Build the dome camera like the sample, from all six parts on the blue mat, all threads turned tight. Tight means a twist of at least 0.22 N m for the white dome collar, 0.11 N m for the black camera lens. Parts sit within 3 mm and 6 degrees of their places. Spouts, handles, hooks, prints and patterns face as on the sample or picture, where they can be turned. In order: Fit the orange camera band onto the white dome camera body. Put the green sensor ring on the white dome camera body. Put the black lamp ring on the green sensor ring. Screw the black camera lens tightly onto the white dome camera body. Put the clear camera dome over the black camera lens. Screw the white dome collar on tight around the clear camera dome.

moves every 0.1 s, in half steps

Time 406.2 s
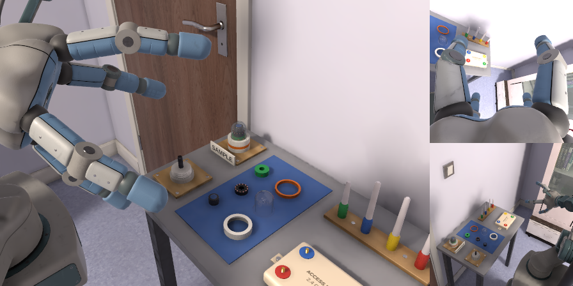C533 R483545326586551510511500401160t500407658i593500658m500593658r407500658e377534353

Rt500501500i499500500m500499500r501500500
R505504507498496502500t500512500i488500500m500488500r512500500
R510508517493488505500
R523520534487480509500t500511499i489500499m500489499r511500499
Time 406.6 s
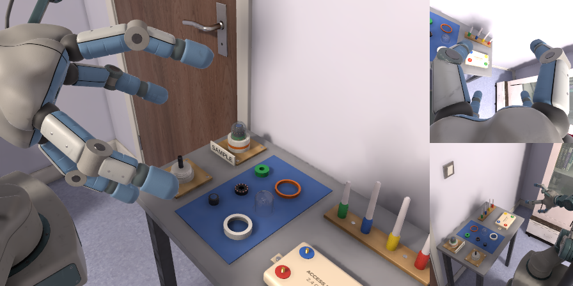C533 R484546329584553513517497401146t500418658i583500658m500583658r417500658e378534352

R535530554483472512500t500511499i490500499m500490499r510500499
R547540569480468514500t500512500i489500500m500489500r511500500
R550544578478468514500t500512500i488500500m500488500r512500500
R552548582478468514500t500513500i488500500m500488500r512500500
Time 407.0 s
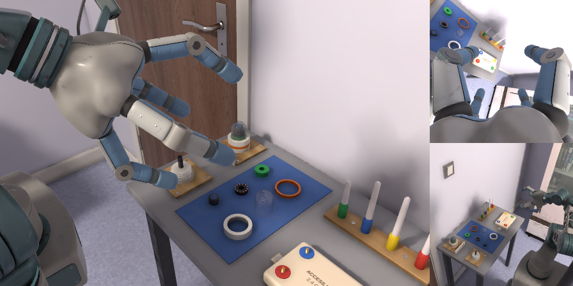C533 R494555343574564522539486409119t500432657i570500658m500570658r430500658e385534349

R552550584480468514500t500512500i488500500m500488500r512500500
R552552584480468514500t500512500i488500500m500488500r512500500
R552552584480468514500t500512500i488500500m500488500r512500500
R552552584480468514500t500512500i488500500m500488500r512500500
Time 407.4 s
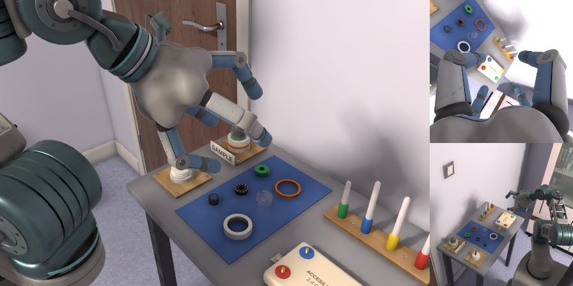C533 R505566361560575528561479424089t500448657i556500658m500556658r444500658e398529352

R552554582481468512500t500505500i488500500m500488500r512500500
R550558580481468512500t500505500i495500500m500495500r505500500
R548560579479468512500i495500500m500495500r505500500
R550560578479468512500t500504499i496500499m500496499r504500499
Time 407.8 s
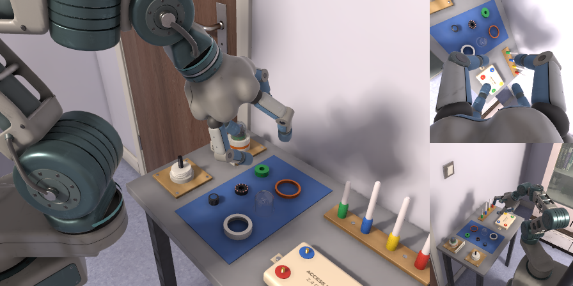C533 R515579378545585529580477444075t500454657i548500658m500548658r452500658e413517355

R550562578479468512500t500507499i490500498m500490498r510500498
R549564575481468512500t500499500i499500500m500499500r501500500
R549566575481468512500t500498501
R549568573481468512500m500503501
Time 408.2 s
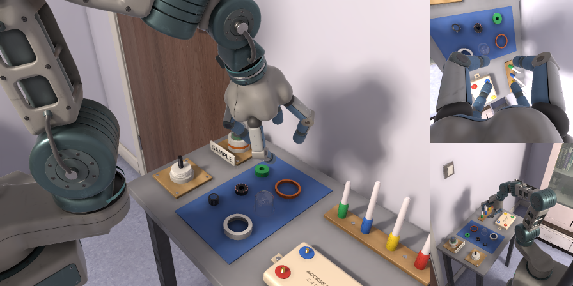C533 R525593393529593525593480468071t500455657i545500657m500545657r455500657e438507360

R547574573481468512500
R545578569481468512500
R544582565479468512500
R540586558479468512500
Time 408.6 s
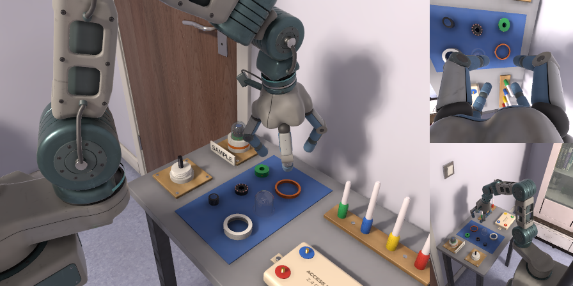C533 R533610407514598515599487494072t500455658i545500657m500545657r455500657e464509371

R533590554481468512500
R526586541481468512500
R519578528481470512500
R512560517485474509500
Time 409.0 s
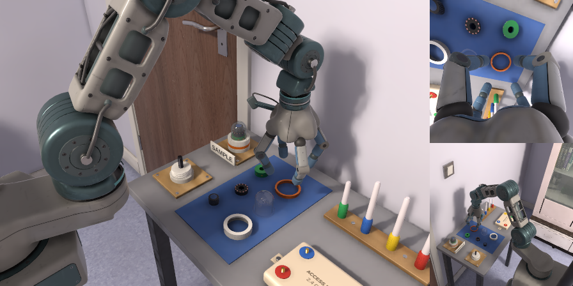C533 R538628414501600503598498518072t500455658i546500657m500545657r455500657e482520385

R505542509491484505500
R502522502496492502500
R502510500
hold
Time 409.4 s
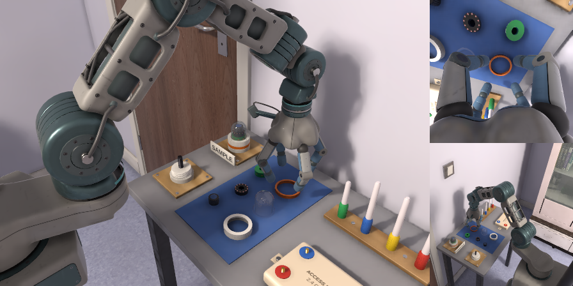C533 R538632415500600500597501524072t500455658i546500657m500545657r455500657e486524388

hold
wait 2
R498510500
R496522498
R496534498
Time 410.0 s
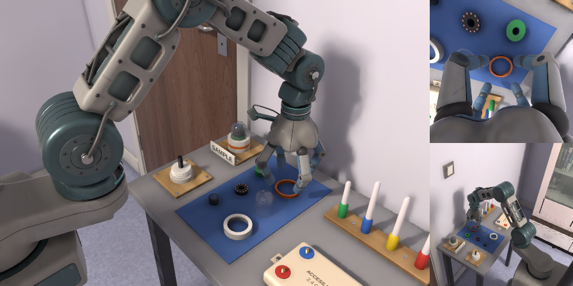C533 R538634415500600500597500523072t500455658i546500657m500545658r455500657e487525389

R498538498t500506500i495500500m500495500r505500500
R500530500
R500514500t500506500i495500500m500495500r505500500
R500504500t500506500i495500500m500495500r505500500
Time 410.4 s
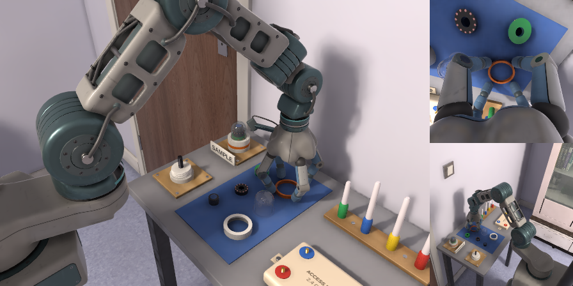C533 R537640414500600500597500523061t500460658i541500657m500541657r459500657e489527390

R500500500t500506500i495500500m500495500r505500500
Rt500506500i495500500m500495500r505500500
Rt500506500i495500500m500495500r505500500
Rt500501500i495500500m500499500r505500500
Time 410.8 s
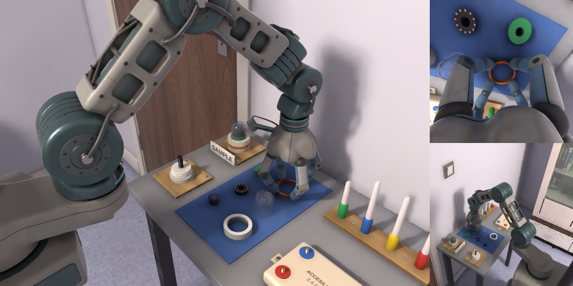C533 R537640414500600500597500523051t500467658i536500657m500536658r465500657e489527390

Ri495500500r505500500
Rt500502500i499500500m500498500r501500500
Rt500507498i495500498m500492498r505500498
Rt500508498i492500497m500490497r508500497
Ri491500497m500490497r508500497
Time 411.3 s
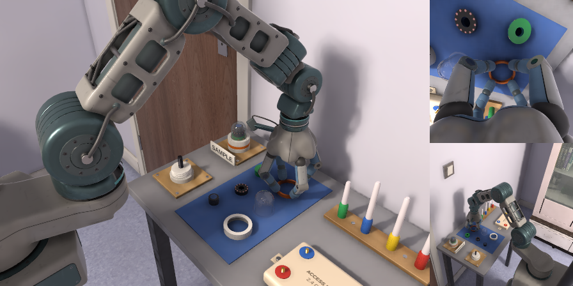C533 R537640414500600500597500523041t500472657i531500657m500532657r470500656e489527390

Rt500505499i492500498m500492498r507500498
Rt500505499i493500498m500492498r507500498
Rt500505498i492500497m500491497r508500497
Rt500506497i491500496m500490496r509500496
R500502500t500507497i489500496m500488496r510500496
R496490500i488500495m500487495r512500495
R488474503
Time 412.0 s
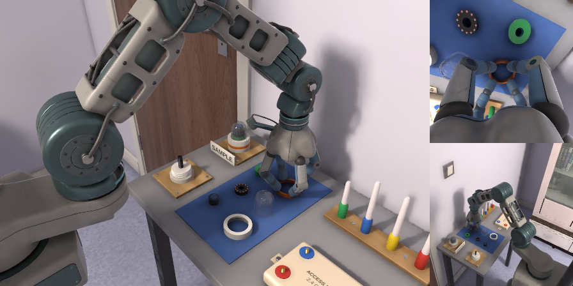C533 R537638414500600500597500523038t500473656i529500656m500530657r471500656e488527390

R465456508
R438446514
R416448520
R403456522
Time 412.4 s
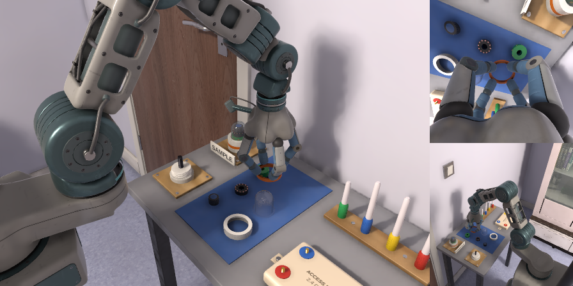C533 R523628418500600500597500523038t500473656i529500656m500530657r471500656e477518389

R397466526
R393472525
R391476525
R391480525
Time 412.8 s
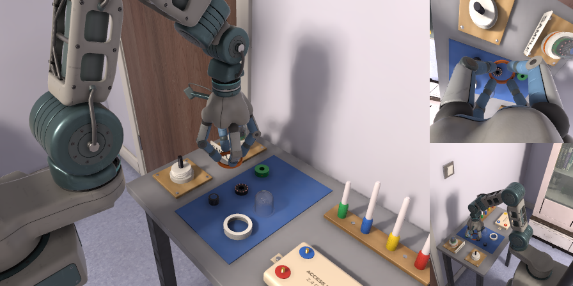C533 R501622423501600500597499523038t500473656i529500656m500530657r471500656e461510388

R393484525
R395488525
R405494522
R422500518
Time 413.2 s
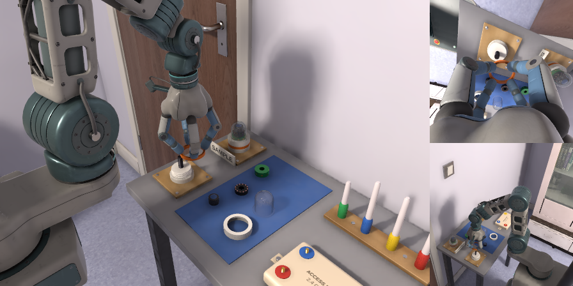C533 R480620428501600500597499523038t500473656i529500656m500530657r471500656e447507386

R446506513
R467508507
R486506503
hold
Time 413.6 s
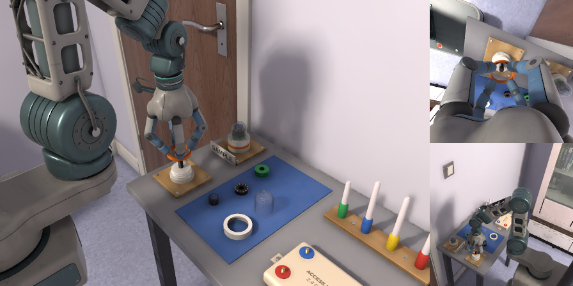C533 R473621430500600500597500523038t500473656i529500656m500530657r471500656e443507387

hold
hold
R500508498
R500518498
R500528498
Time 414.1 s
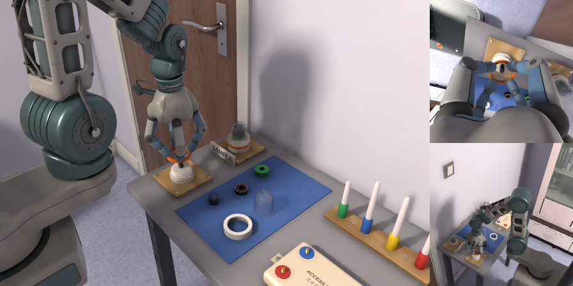C533 R473623429500600500597500523038t500473656i529500656m500530657r471500656e444507388

R500534500
R500532500
R500526500
R500518500
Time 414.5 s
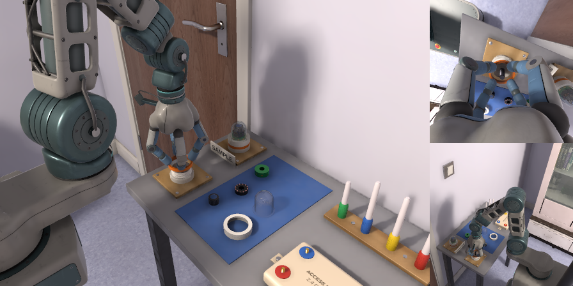C533 R474630429500600500597500523038t500473656i529500656m500530657r471500656e447508393

R500514500
R500512500
R500510500
R500510500t500506498i493500498m500492497r507500498
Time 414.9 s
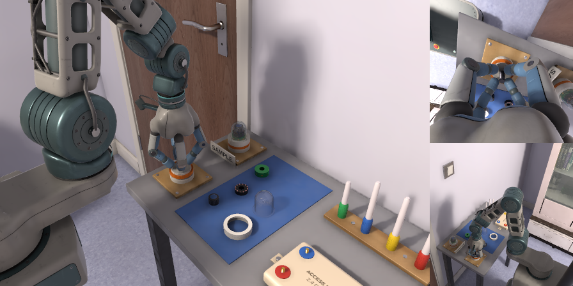C533 R473632429500600500597500523022t500479654i519500652m500520653r481500652e449509395

R500510500i496500499m500496499
R500508500t500497504i507500506m500506506r493500506
Rt500496504i506500506r494500506
R500500500t500497504m500504505
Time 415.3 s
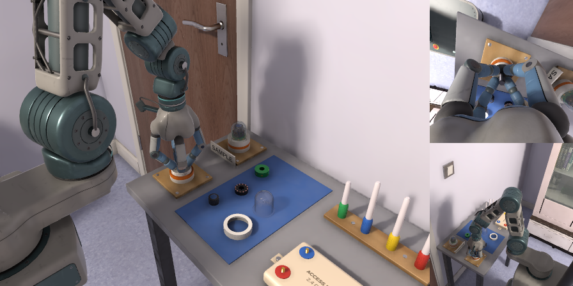C533 R474633430500600500597500523020t500481655i520500655m500520655r480500655e449509396

Rt500500502i500500502m500500502r500500502
Rt500502501i498500501m500498501r502500501
Rt500503501i497500501m500497501r503500501
Rt500504501i496500501m500496501r504500501
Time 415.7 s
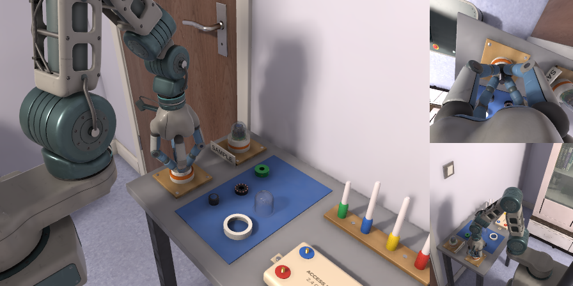C533 R473633430500600500597500523018t500483657i519500657m500519657r481500657e449509396

Rt500494500i506500500m500505500r494500500
Rt500482500i519500500m500519500r481500500
Rt500479499i522500499m500522499r477500499
Rt500478500i520500500m500521500r478500500
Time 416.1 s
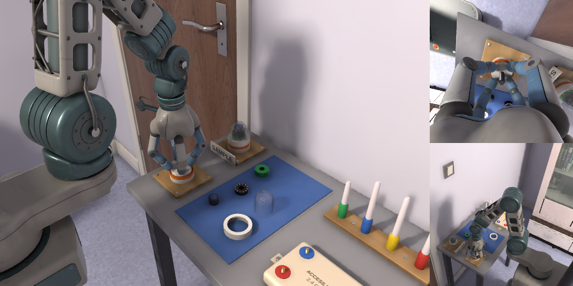C533 R473633430500600500597500523041t500469657i531500657m500529656r469500657e449509396

R500502500t500494500i505500500m500511500r493500500
R500486500500504500500t500502501i498500501m500499501r502500501
R502470500500508500500i495500501m500495501r506500501
R512450499500514500500m500495501
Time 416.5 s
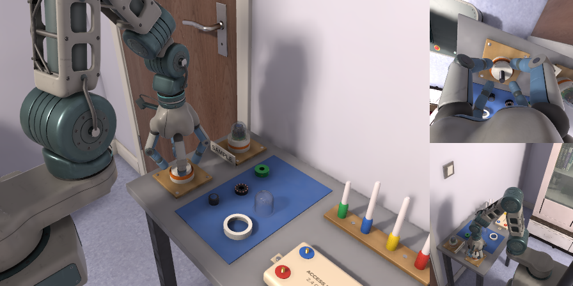C533 R474631430500600500598500521054t500464657i536500658m500537657r464500657e448508394

R524436500500518500500
R552438501500522500500t500501500
R578452504498524500500m500499500
R598474504498524502500
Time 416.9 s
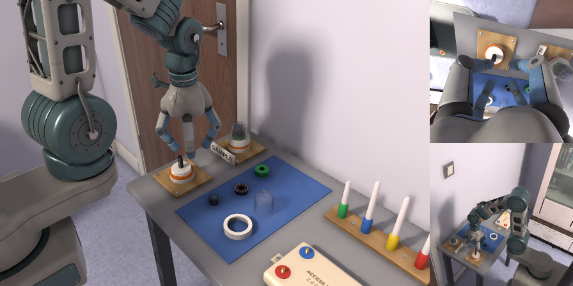C533 R484619430500600500600500506050t500466657i534500658m500534658r466500658e447507388

R606494505500522500500
R608512503500522500500
R606524505500524500500
R600538504500524498500
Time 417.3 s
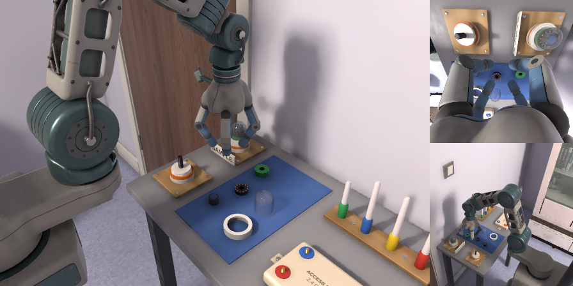C533 R506620431499600499599501489049t500466657i534500658m500534658r466500658e462512394

R594548504500522498500
R574554504500522498500
R554554503502522498500
R530544501502520496500
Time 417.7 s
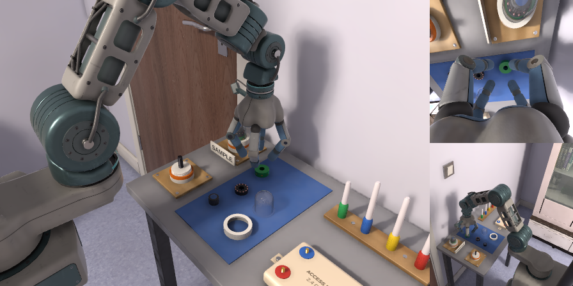C533 R522631431498600499596501473049t500466657i534500658m500534658r466500658e476521399

R514532499500516498500
R504518500500508498500
hold
hold
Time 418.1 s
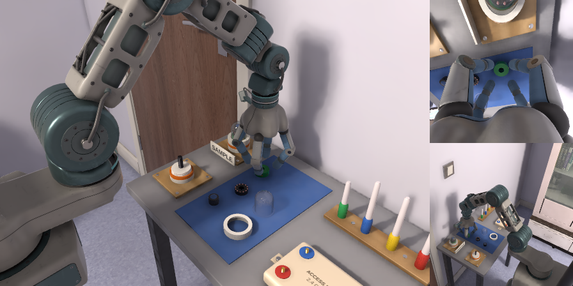C533 R524635431500600500594500466049t500466657i534500658m500534658r466500658e478523401

R498500500500500500500
hold
R500508500
R500516500
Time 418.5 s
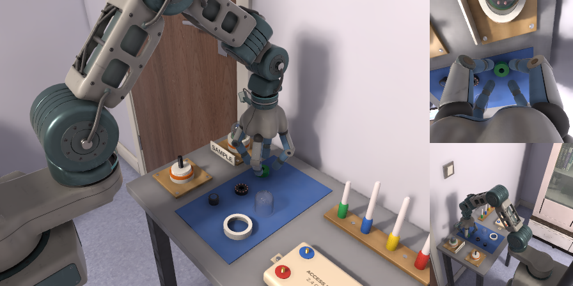C533 R524636431500600500594500466049t500466657i534500658m500534658r466500658e478524401

R500526500
R500532500t500505500i495500500m500495500r505500500
R500526500i494500500
R500514500t500505500m500495500r505500500
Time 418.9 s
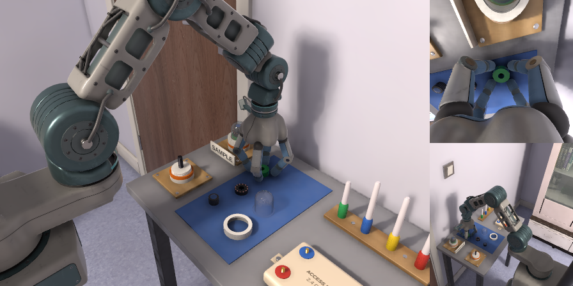C533 R524641431500600500594500466042t500470658i531500658m500531658r469500658e481526402

Rt500505500i495500500m500495500r505500500
Rt500505500i494500500m500495500r506500500
Rt500505500m500495500
Rt500501500i493500499m500499500r507500499
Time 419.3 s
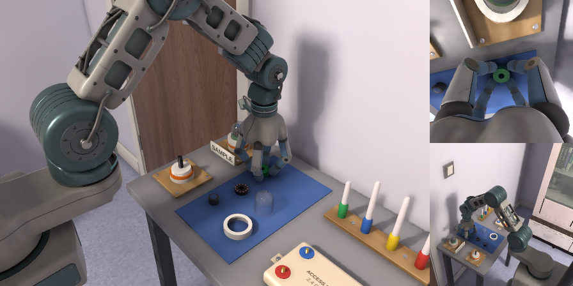C533 R524641432500600500594500466033t500475658i529500659m500527658r472500658e481526402

Ri492500499r507500499
Rr507500499
Rr501500499
Ri495500499
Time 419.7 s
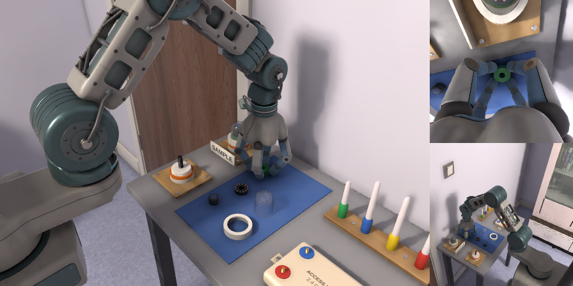C533 R524641432501600501594500466034t500474658i528500659m500527658r475500658e481526402

Rt500504499i492500497m500494498r506500498
R497496494498496502500t500506497i489500495m500490496r510500496
R495478493496490502500
R482448498498480500500t500505498i490500496r508500497
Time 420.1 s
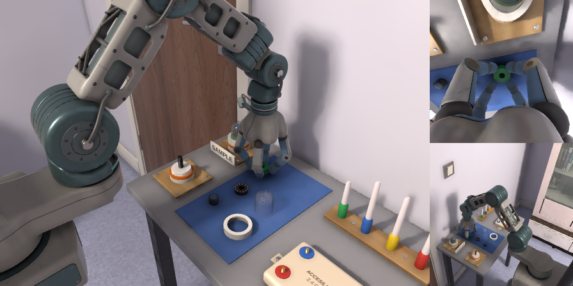C533 R523638431500600500596500470031t500476657i526500658m500526657r476500657e480525401

R462430498500470500500i491500497m500492497
R434430497500466502500
R412442495498466502500
R396460495498464500500
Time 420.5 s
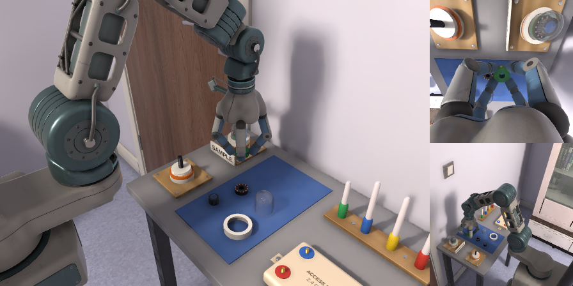C533 R508624430500600500600500495031t500476657i526500658m500526657r476500657e467515396

R390472495500464500500
R386484494500466502500
R388492495498466502500
R400500496498466502500
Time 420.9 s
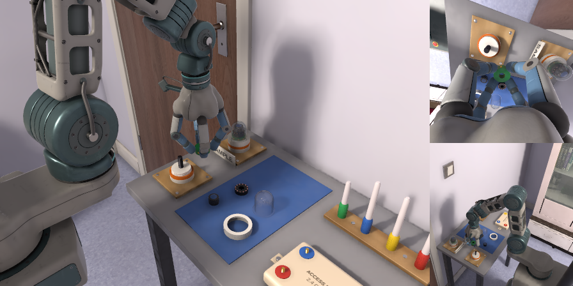C533 R485621429501600500598499520031t500476657i526500658m500526657r476500657e450508390

R416506495500466502500
R442512498500470502500
R464514498500476502500
R484510500500486502500
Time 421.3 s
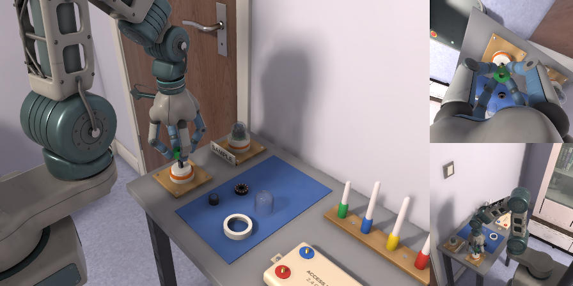C533 R474624429500600500592500539031t500476657i526500658m500526657r476500657e444507388

hold
hold
hold
R500502500
R500504502
